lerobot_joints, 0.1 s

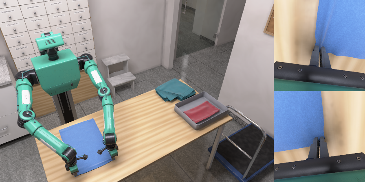R joints 83 13 -112 44 -78 68 -56, 778 -165 17, 1 0 -100, 100 -6 1, 4. L joints 78 0 -100 24 -85 75 -69, 798 106 16, -1 0 -100, -100 5 1, 4. Torso joints 650. Base. Camera 1702 -224 1369, -67 40 -62, 52 85 -1
{"right_j1.pos": 83.2, "right_j2.pos": 12.9, "right_j3.pos": -111.9, "right_j4.pos": 43.9, "right_j5.pos": -77.6, "right_j6.pos": 68.3, "right_j7.pos": -56.3, "right_grip.pos": 3, "left_j1.pos": 78.0, "left_j2.pos": 0.4, "left_j3.pos": -100.3, "left_j4.pos": 23.8, "left_j5.pos": -85.3, "left_j6.pos": 75.0, "left_j7.pos": -69.0, "left_grip.pos": 4, "t1.pos": 649.9, "forward.pos": 0.0, "left.pos": 0.0, "turn_left.pos": 0.0}

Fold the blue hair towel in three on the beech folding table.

{"right_j1.pos": 83.1, "right_j2.pos": 12.8, "right_j3.pos": -112.0, "right_j4.pos": 43.6, "right_j5.pos": -77.7, "right_j6.pos": 68.4, "right_j7.pos": -56.4, "right_grip.pos": 4, "left_j1.pos": 77.7, "left_j2.pos": 0.1, "left_j3.pos": -100.4, "left_j4.pos": 23.1, "left_j5.pos": -85.3, "left_j6.pos": 75.0, "left_j7.pos": -69.3, "left_grip.pos": 4, "t1.pos": 649.6, "forward.pos": 0.0, "left.pos": 0.0, "turn_left.pos": 0.0}
